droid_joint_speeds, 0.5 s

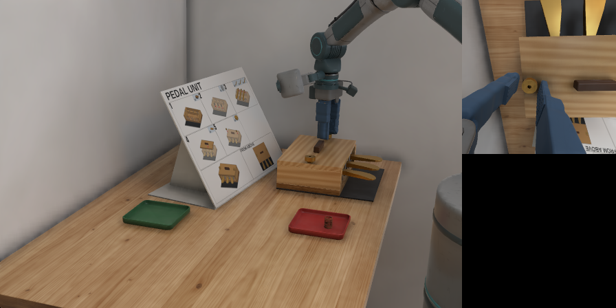R joints -47 58 66 -1 56 -28, 512 510 97, 1 -1 -100, -97 25 -1, 36. Torso joints 253. Base. Camera -1160 123 561, 89 35 -30, 38 -93 2

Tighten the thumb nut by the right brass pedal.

[0.05, -0.04, 0.08, 0.00, -0.04, -2.19, 0.60, 0.000, 0.000, 0.000, 0.000]
